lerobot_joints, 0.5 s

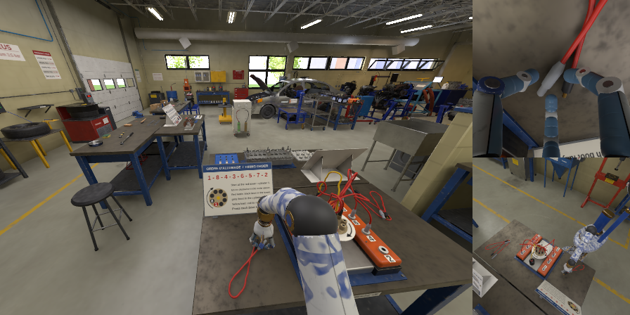R joints -20 40 1 95 -1 43 -39, 533 175 37, 3 1 -100, 50 86 2, 38, tips 0 -27 147, 23 14 146, -23 14 147. Torso joints 558. Base. Camera 29 173 752, 86 22 -46, 25 -97 0
{"j1.pos": -20.0, "j2.pos": 40.0, "j3.pos": 0.6, "j4.pos": 95.4, "j5.pos": -0.6, "j6.pos": 43.0, "j7.pos": -38.8, "grip.pos": 27, "thumb_x.pos": 0.0, "thumb_y.pos": -26.9, "thumb_z.pos": 146.8, "index_x.pos": 23.4, "index_y.pos": 13.6, "index_z.pos": 146.4, "middle_x.pos": -23.2, "middle_y.pos": 13.6, "middle_z.pos": 146.7, "t1.pos": 558.2, "forward.pos": 0.0, "left.pos": 0.0, "turn_left.pos": 0.0}

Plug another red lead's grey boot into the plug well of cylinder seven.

{"j1.pos": -18.8, "j2.pos": 43.1, "j3.pos": 0.8, "j4.pos": 93.6, "j5.pos": -0.5, "j6.pos": 41.7, "j7.pos": -39.9, "grip.pos": 26, "thumb_x.pos": 0.0, "thumb_y.pos": -26.4, "thumb_z.pos": 146.7, "index_x.pos": 23.0, "index_y.pos": 13.3, "index_z.pos": 146.3, "middle_x.pos": -23.3, "middle_y.pos": 13.3, "middle_z.pos": 146.6, "t1.pos": 558.2, "forward.pos": -0.1, "left.pos": 0.0, "turn_left.pos": 0.0}
